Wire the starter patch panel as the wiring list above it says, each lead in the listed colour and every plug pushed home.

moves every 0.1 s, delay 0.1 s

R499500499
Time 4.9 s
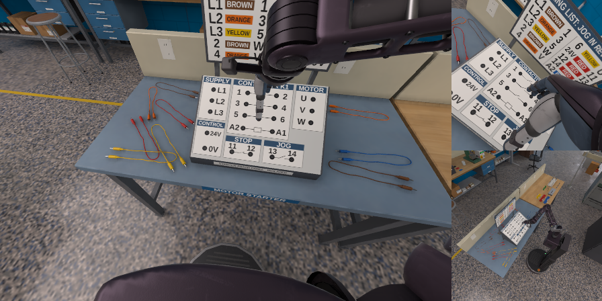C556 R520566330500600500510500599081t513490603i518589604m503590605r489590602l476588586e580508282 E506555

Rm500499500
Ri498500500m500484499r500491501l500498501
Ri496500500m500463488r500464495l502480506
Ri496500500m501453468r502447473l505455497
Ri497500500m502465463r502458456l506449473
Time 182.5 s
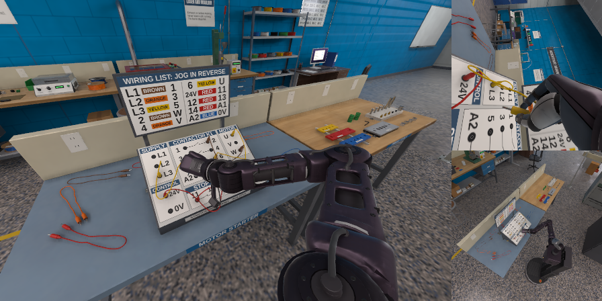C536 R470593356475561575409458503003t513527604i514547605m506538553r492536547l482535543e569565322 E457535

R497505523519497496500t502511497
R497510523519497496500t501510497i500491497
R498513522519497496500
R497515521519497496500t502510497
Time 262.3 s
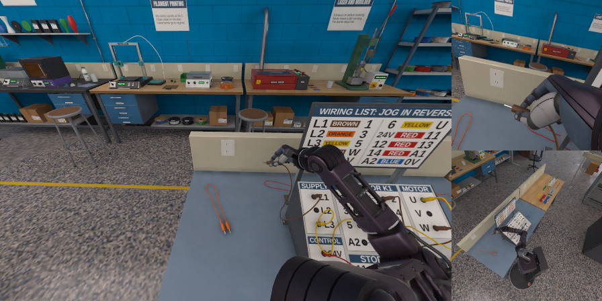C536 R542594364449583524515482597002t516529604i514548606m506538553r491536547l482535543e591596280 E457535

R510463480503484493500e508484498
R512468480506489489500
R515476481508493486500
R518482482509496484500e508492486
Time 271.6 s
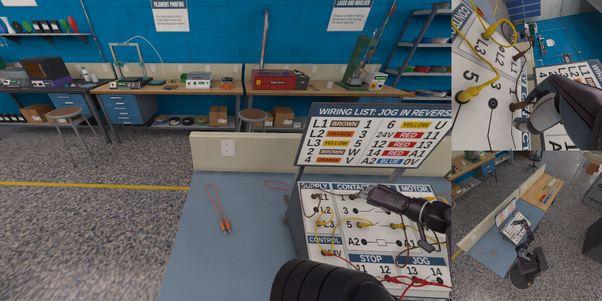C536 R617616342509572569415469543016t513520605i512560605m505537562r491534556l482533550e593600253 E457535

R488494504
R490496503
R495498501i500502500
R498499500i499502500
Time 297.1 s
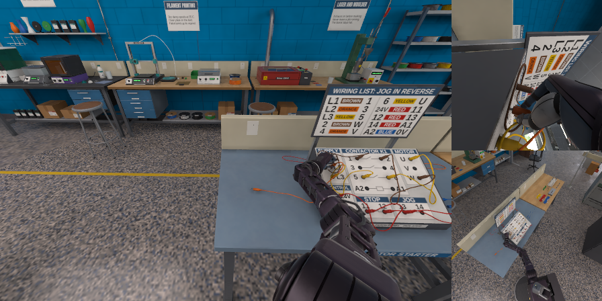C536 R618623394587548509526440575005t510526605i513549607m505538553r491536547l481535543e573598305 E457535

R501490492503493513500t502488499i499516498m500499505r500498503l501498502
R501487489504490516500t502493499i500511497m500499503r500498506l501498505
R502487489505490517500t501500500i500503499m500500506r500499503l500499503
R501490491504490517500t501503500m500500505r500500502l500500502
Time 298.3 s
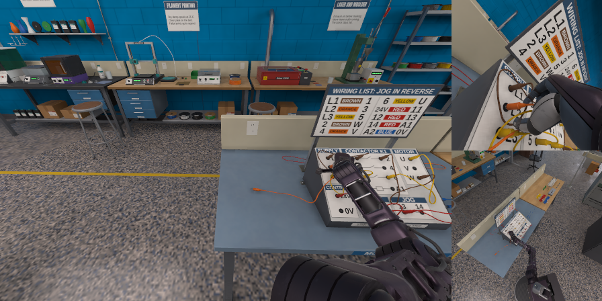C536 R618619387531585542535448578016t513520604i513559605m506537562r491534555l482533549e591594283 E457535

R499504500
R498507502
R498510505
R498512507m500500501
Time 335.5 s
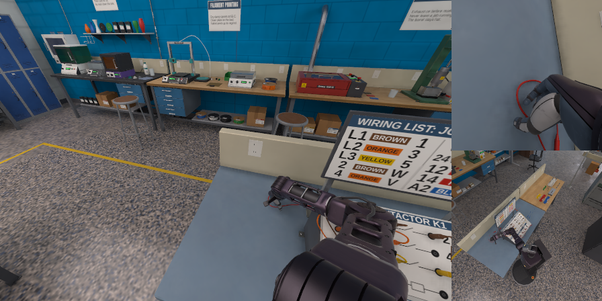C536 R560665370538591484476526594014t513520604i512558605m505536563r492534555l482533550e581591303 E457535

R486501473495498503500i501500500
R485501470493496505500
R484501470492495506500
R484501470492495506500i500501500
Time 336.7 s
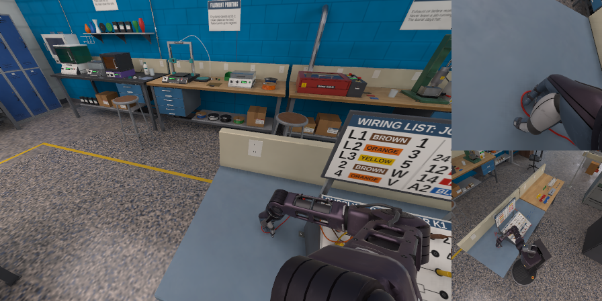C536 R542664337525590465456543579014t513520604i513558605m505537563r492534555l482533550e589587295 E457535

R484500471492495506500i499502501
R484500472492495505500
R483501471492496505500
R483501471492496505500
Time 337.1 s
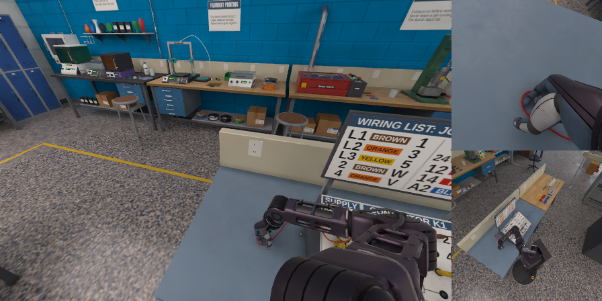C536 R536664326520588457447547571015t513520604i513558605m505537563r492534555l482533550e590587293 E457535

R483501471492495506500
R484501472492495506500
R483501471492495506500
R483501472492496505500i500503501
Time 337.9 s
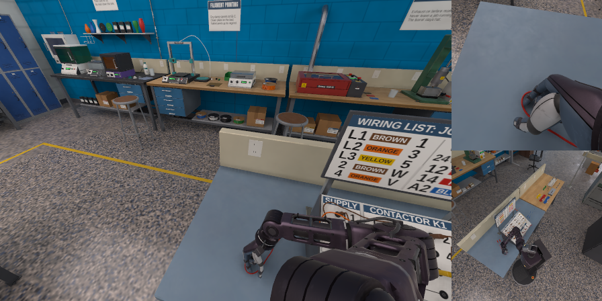C536 R524664304514580442433551553014t513520604i513558606m505537563r492534555l482533550e589591290 E457535

R501480503i500500499
R500477502i500498499
R500484501
hold
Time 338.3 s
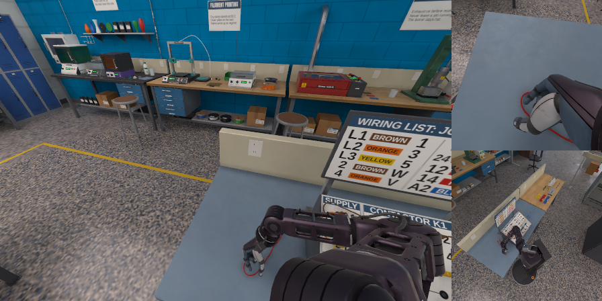C536 R524657304514579441432551553015t513520604i513559605m505537563r492534555l482533550e591587291 E457535

hold
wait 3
R498500500
hold
hold
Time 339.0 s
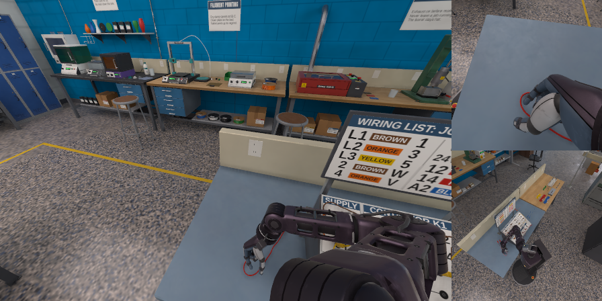C536 R524655304514579441432551553015t513520604i513559605m505537563r492534555l482533550e591586291 E457535

hold
R500494513504499501500
R502489528510498502500
R503485541515497502500
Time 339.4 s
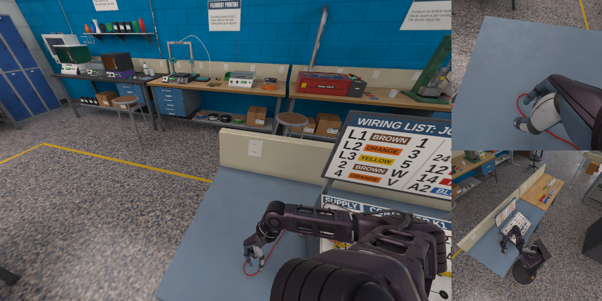C536 R525654308514582444431549554015t513520604i513559605m505537563r492534555l482533550e591586291 E457535

R504485548518496502500
R505485552519496503500
R505486553520496503500
R504486553520496503500
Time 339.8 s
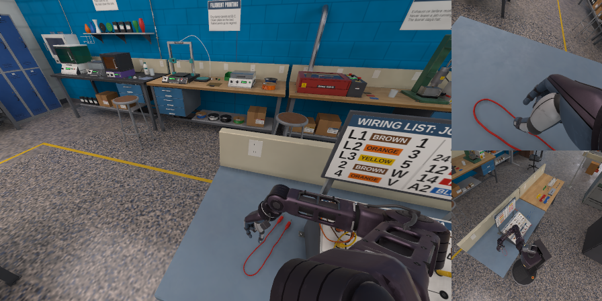C536 R526648328512593466427532560015t513520604i513559605m505537563r492534555l482533550e591584292 E457535

R504486552519496503500
R504487548517497503500
R504489541515497502500
R502494524510498501500
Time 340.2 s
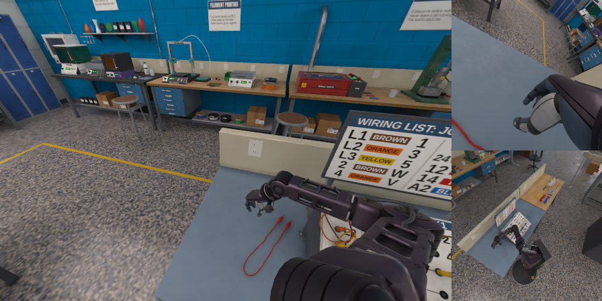C536 R528643349509599491423513562015t513520604i513559605m505537563r492534555l482533550e590584294 E457535

R500497509
hold
hold
hold
hold
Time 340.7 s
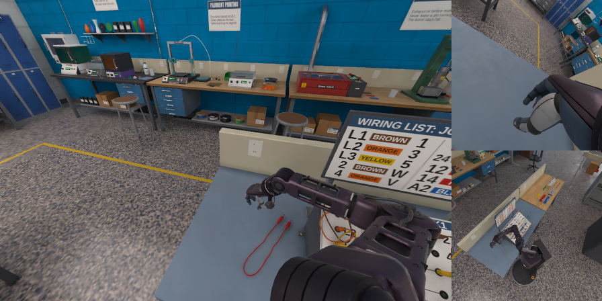C536 R529642354508600497422508562015t513520604i513559605m505537563r492534555l482533550e590584295 E457535

hold
R499500498
hold
R499500499
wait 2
B500501499
B499508492
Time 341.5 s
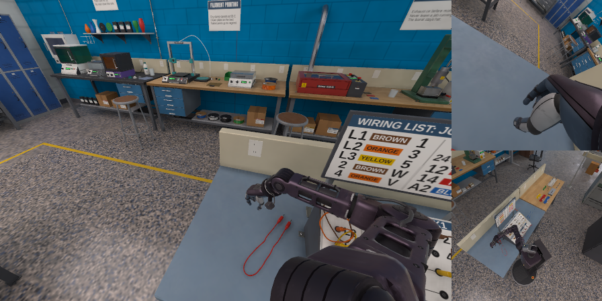C536 R529642354508600497422508562015t513520604i513559605m505537563r492534555l482533550e590584295 E457535

B497522480
B495538465
B494551454
B493559447
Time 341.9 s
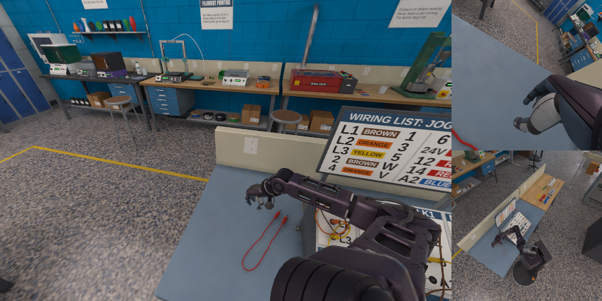C536 R528643353508600497422509561015t513520604i513559605m505537563r492534555l482533550e588584293 E457535

B493560445
B493557448
B495548455
B496535467
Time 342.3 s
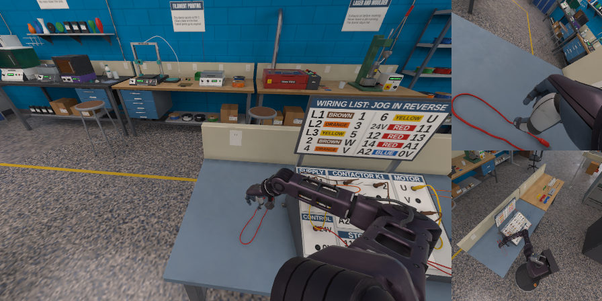C536 R529642354508600497422508562015t513520604i513559605m505537563r492534555l482533550e590584296 E457535

B498519482
hold
hold
hold
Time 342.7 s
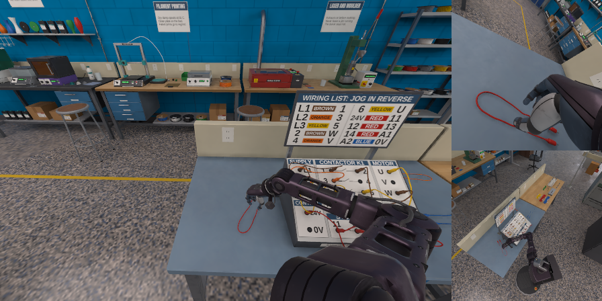C536 R529642354508600497422508562015t513520604i513559605m505537563r492534555l482533550e591584297 E457535

hold
hold
hold
hold
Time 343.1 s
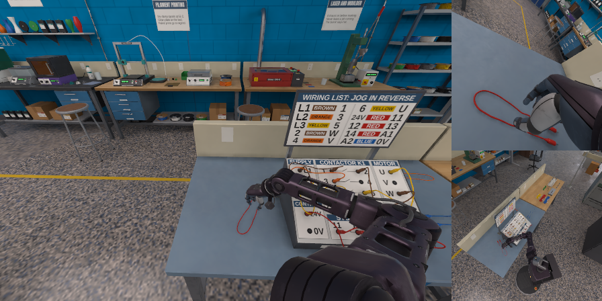C536 R529642354508600497422508562015t513520604i513559605m505537563r492534555l482533550e590584295 E457535

hold
R504502512505498498500
R508503524509497495500
R512505535513496493500
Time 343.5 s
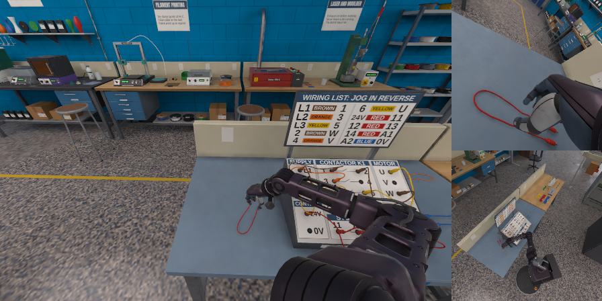C536 R529643355509600499421508561015t513520604i513559605m505537563r492534555l482533550e589584296 E457535

R513506540515495492500
R515508543516494492500
R515507543517495492500
R515507543517495492500
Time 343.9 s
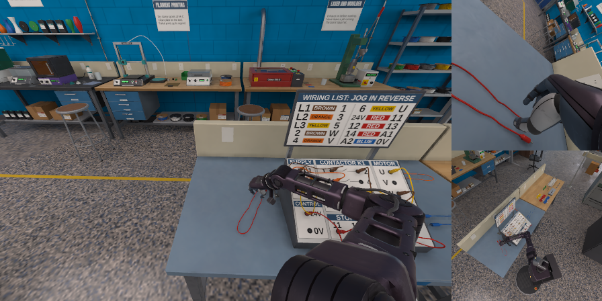C536 R535645372518596519418504557015t513520604i513559605m505537563r492534555l482533550e586582301 E457535

R515509542517494492500
R514514540516494492500
R512519534515495493500
R507524523512496494500
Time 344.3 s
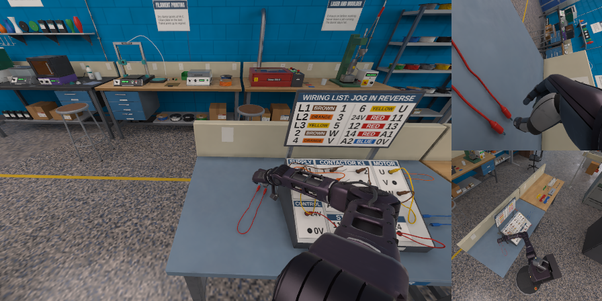C536 R542649390526587542414501551015t513520604i513559605m505537563r492534555l482533550e581584307 E457535

R503525512509497496500
R500517503
R499507500502500499500
hold
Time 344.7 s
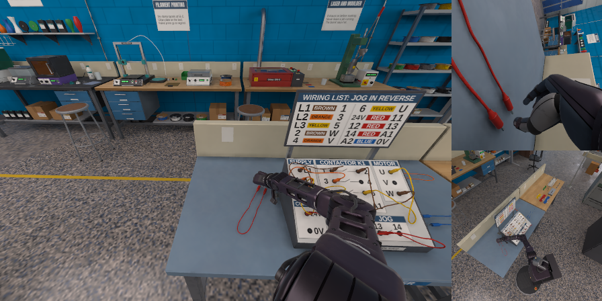C536 R544658397528579554412500547015t513520604i513559605m505537563r492534555l482533550e575592308 E457535

R499499498
hold
hold
R495506500502501502500i500499500
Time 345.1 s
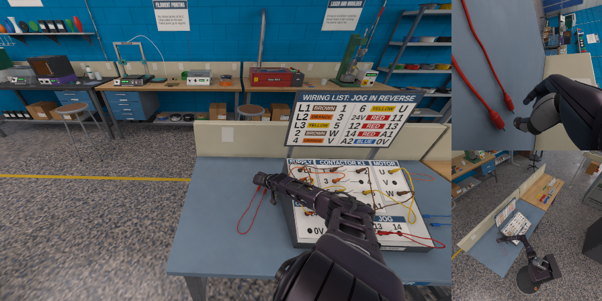C536 R544658397529579554412500547015t513520604i513559605m505537563r492534555l482533550e574593308 E457535

R491512500503501503500t500501500m501500500
R492515500503501502500t500505499i500495499m501500499l501500499
R495513500t500501500i499500500l501500500
R497513498501500501500i499500500
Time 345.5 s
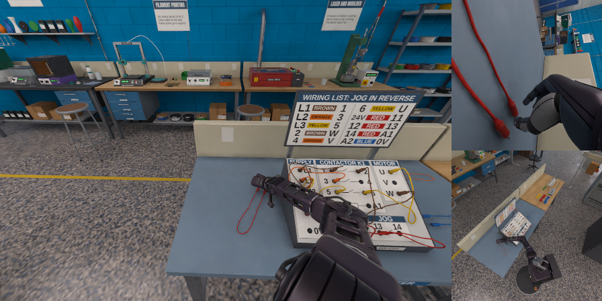C536 R542662398527578556412496548013t513522604i513557605m505537563r492534555l482533550e572598307 E457535

R498511499i500501500
R499506499
hold
hold
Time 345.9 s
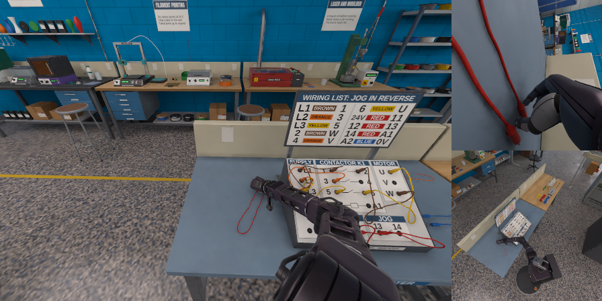C536 R542666398527578557412495548012t511522604i513557605m506537562r492534555l483533550e569599309 E457535

Rt503504500i500497500
Rt502504500
Ri500496500
R499501498t502504500i500496500
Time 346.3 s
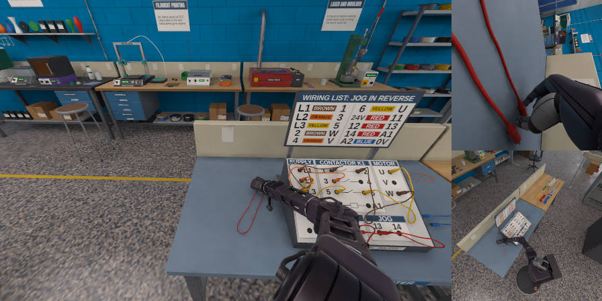C536 R542666398527578557413495548009t510524604i513555605m506537562r492534555l483533550e569599309 E457535

hold
Rt503504500i501496500
Rt503504500i501495500
Rt502504500
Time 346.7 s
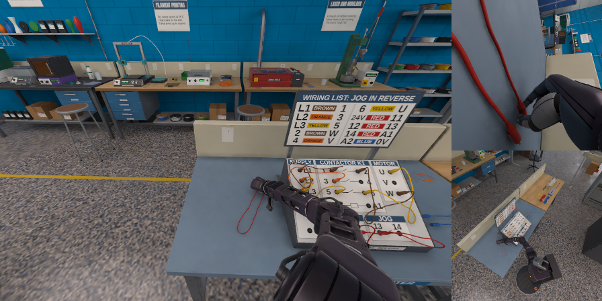C536 R542666398527578557412495548005t511527604i513552606m506537562r492534555l483533550e569599309 E457535

Rt502504500i501494500
Rt502502500i501495499
Rt502507498i501491497m500500499r500500499l500500499
Rt503512496i503486495m500500497r500500497l500500498
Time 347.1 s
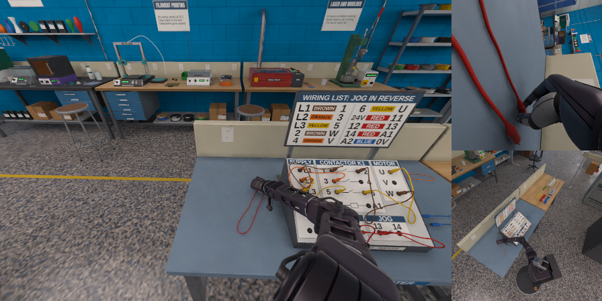C536 R542666398526578557412494548003t511528605i513551606m506537562r492534555l483533550e569599309 E457535

Rt503514495i503486494
Rt503514495i503485494m500500497l500500498
Rm500500497r500500498l500500498
Rr500500498
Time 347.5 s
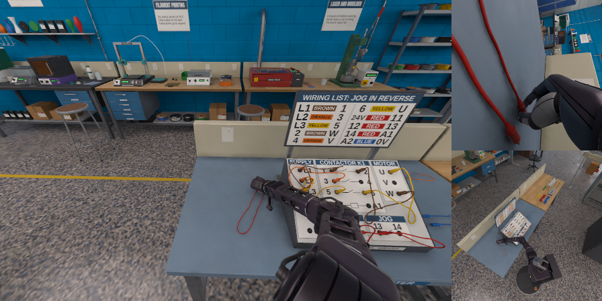C536 R542666398526578557413494548001t512530604i514550606m506537558r492534552l482533547e569599309 E457535

Rm500500497r500500498l501500498
hold
R499494497t503518493i503479491m500500498r500500498l500500498
R499478497t503519492i503478490m500500498r500500498
R499459499500501501500t503517493i503481492
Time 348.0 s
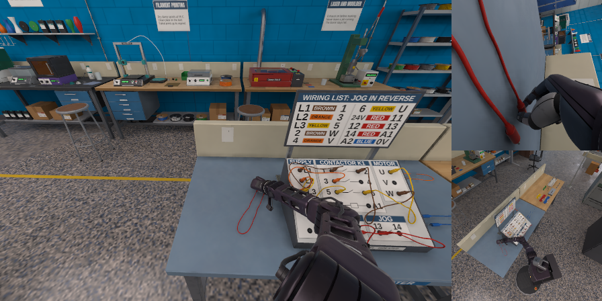C536 R542666398527578557412495548001t512530604i514550606m506537555r492534550l483533545e570599308 E457535

R499447499501501502500t502511497i502487496m500501498r499501498l500501499
R500444498502502507500t502510497i502488496
R500446499503504512500t502513496i502486495l500501499e520480492
R500449499503506516500t503516494i503485494r500501499l500501499
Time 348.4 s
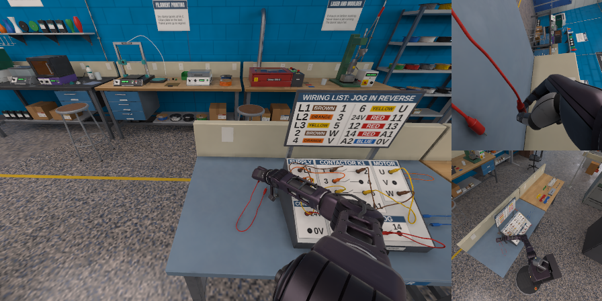C536 R542647398524578557414490550002t511529604i513549606m506538553r491535548l482534544e578591305 E457535

R500450500504506518500t502518493i503483493
R500451500504506518500t503520492i504481492r500501500
R500451500504506519500t503521491i504479490
R501452499504507519500
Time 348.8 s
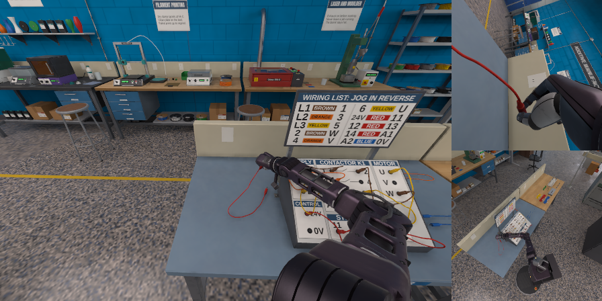C536 R542626398510580560423468555001t511529604i513549606m506538552r492536547l482535543e584588301 E457535

R501452499504507519500
R500451500504506518500i504479491
R500451501504506518500
R500453500504506518500
